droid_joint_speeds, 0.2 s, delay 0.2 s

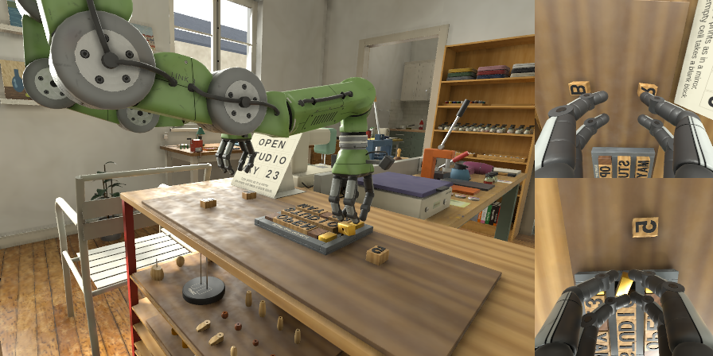R joints 1 8 59 34 132 124 -51, 586 -223 73, 1 -8 -100, -99 -10 0, 12, tips 19 -14 147, 18 14 147, -18 16 147, -18 2 140. L joints -1 -3 63 53 119 149 -54, 534 193 116, 0 0 -100, 99 11 0, 43, tips 18 29 147, 18 -30 146, -18 -29 147, -18 29 146. Torso joints 717. Base. Camera 42 -615 285, 60 78 -20, 80 -60 3

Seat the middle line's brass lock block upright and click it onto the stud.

[-0.01, 0.04, -0.06, 0.00, -0.07, 0.04, 0.24, 0.77, 0.000, -0.041, 0.000, 0.000, 0.044, 0.000, 0.000, 0.043, 0.002, 0.000, -0.046, -0.001, 0.00, 0.01, -0.01, -0.01, 0.00, -0.01, 0.01, 0.66, 0.000, 0.000, 0.000, 0.000, 0.000, 0.000, 0.000, 0.000, 0.000, 0.000, 0.000, 0.000, 0.000, 0.000, 0.000, 0.00]
